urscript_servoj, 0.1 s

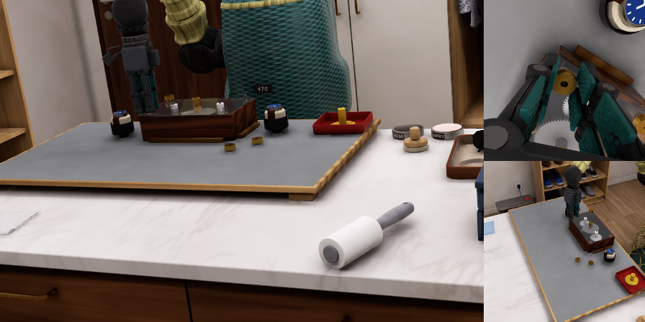R joints 154 6 13 100 -13 -56 101, 732 -159 121, 1 1 -100, -100 -9 -1, 22. Torso joints 450. Camera 2530 616 540, -91 -28 -29, -25 96 -13
servoj([2.6959, 0.1097, 0.2217, 1.7526, -0.2257, -0.9755, 1.7670])
rq_move(205)
set_torso([0.450])

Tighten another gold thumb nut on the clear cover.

servoj([2.7199, -0.0113, 0.1163, 1.7517, -0.0564, -0.9644, 2.1332])
rq_move(227)
